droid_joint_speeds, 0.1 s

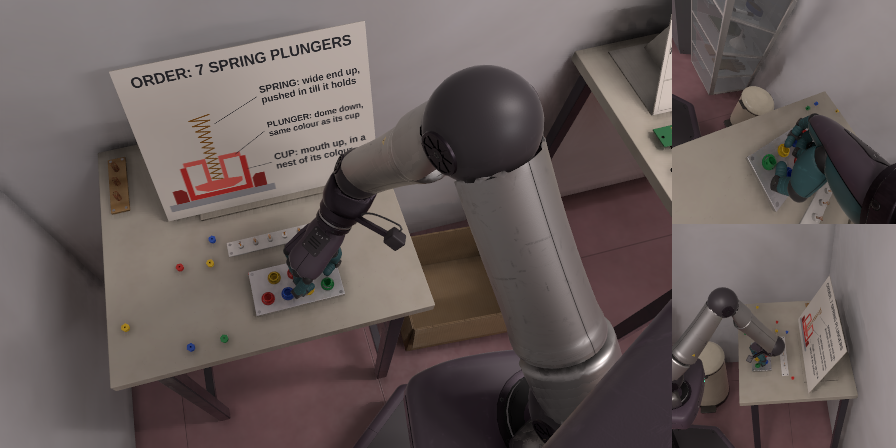R joints -32 43 -3 107 -127 -52 39, 342 287 29, 0 1 -100, -62 78 0, 13, tips 17 27 106, 18 66 108, 7 44 74, -9 41 66, -21 39 59. Torso joints 646. Base. Camera -7 271 898, 47 -3 -88, -10 -100 -2

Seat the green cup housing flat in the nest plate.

[0.02, 0.06, 0.00, -0.03, 0.01, 0.01, -0.04, 0.87, 0.000, 0.000, 0.000, 0.000, 0.000, 0.000, 0.000, 0.000, 0.000, 0.000, 0.000, 0.000, 0.000, 0.000, 0.000, 0.000, 0.000, 0.000, 0.00]
